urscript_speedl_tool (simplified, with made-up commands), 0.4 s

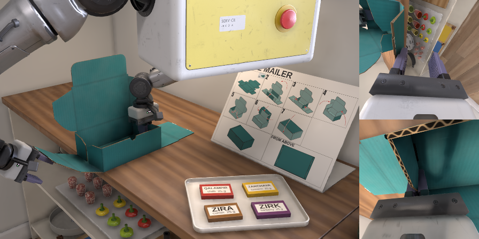R -117 576 1216, 3 100 -4, -72 -1 -69, 3. L -382 557 945, 54 65 53, -47 76 -45, 50. Base. Camera 1402, 0 39 92, 100 0 0

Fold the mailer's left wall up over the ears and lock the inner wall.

right: speedl(in_tool([0.000, 0.000, 0.000, 0.00, 0.00, 0.00]), a=5)
right: rq_move(255)
left: speedl(in_tool([0.000, -0.208, 0.049, 0.17, 0.00, -0.01]), a=5)
left: rq_move(118)
set_base([0.000, 0.000, 0.000])
